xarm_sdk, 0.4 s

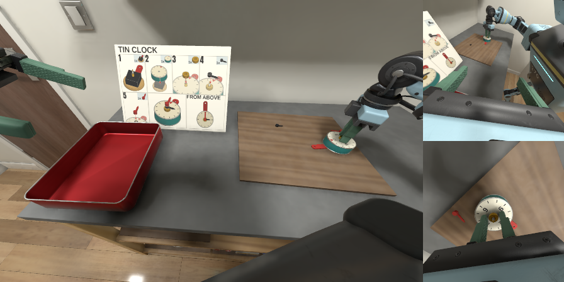R 408 -551 919, 0 0 -100, -64 76 -1, 27. L 452 135 1142, -17 -90 -41, -98 19 -2, 110. Base. Camera 214 -24 1241, 67 -21 -71, -30 -95 0
right.set_servo_cartesian([407.7, -550.6, 918.9, -179.7, 0.1, -139.8])
right.set_gripper_position(206)
left.set_servo_cartesian([452.2, 134.7, 1141.7, -177.6, -65.9, -103.3])
left.set_gripper_position(850)
base.move(0.0, 0.0, 0.0)

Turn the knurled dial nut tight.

right.set_servo_cartesian([407.8, -550.6, 918.3, -179.7, 0.1, -133.3])
right.set_gripper_position(260)
left.set_servo_cartesian([452.3, 134.6, 1141.6, -177.6, -65.9, -103.3])
base.move(0.0, 0.1, 0.0)
